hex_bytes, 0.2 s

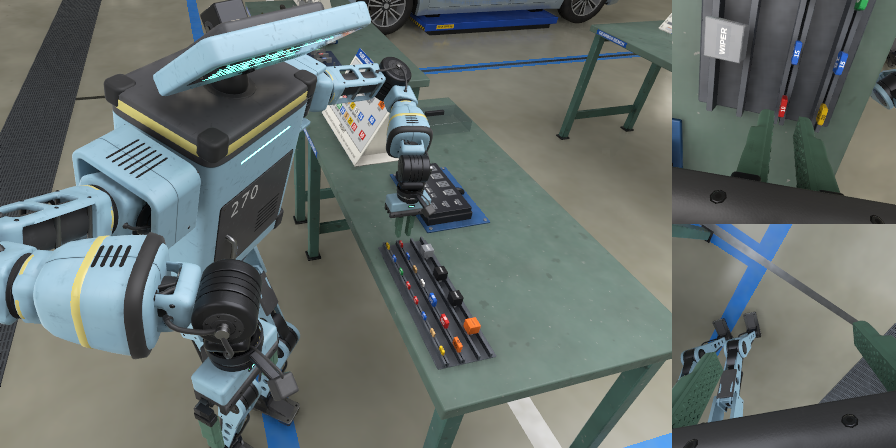R -102 620 360, 0 100 0, -47 0 -88, 110. L 221 879 1041, 0 100 0, -97 -1 -26, 18. Base. Camera 952, 2 64 77, 100 -4 0

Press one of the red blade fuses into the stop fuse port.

8008008008008008000008087F7875800800800D52800800800
